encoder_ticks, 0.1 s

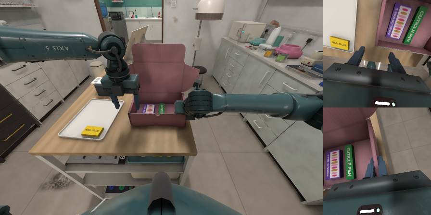R joints 85 37 -93 121 -137 84 -92, 497 -106 896, 65 -1 -76, -2 -100 -1, 9. L joints 116 34 -109 101 -70 82 -121, 451 131 965, 1 0 -100, -6 -100 0, 69. Torso joints 316. Base. Head 0 41. Camera 113 0 1252, 75 0 -66, 0 -100 0
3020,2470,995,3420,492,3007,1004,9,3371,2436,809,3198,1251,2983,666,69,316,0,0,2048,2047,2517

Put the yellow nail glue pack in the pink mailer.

3019,2471,996,3418,498,3005,1002,0,3372,2530,800,3221,1232,3006,590,89,315,0,0,2048,2046,2517
